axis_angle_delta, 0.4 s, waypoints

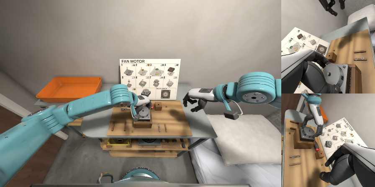R 400 -234 201, 0 0 -100, 76 65 0, 9, tips 15 29 124, 15 64 125, 7 43 74. L 427 -12 125, -1 0 -100, -70 72 1, 58, tips 15 -11 124, 24 -84 125, 6 -85 125. Base. Head 0 47. Camera 143 0 575, 68 0 -73, 0 -100 0

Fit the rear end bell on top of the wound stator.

right position: 0.0 0.0 0.0; rotation: -0.90 0.01 0.43 0.1; gripper: 0.9; thumb: 0.0 0.0 0.0; index: 0.0 0.0 0.0; middle: 0.0 0.0 0.0
left position: 0.0 0.0 -0.3; gripper: 6.5; thumb: 0.0 0.4 0.0; index: 0.0 -0.4 0.0; middle: 0.0 -0.4 0.0
base: 0.0 0.0 0.0
head: 0.1 0.1
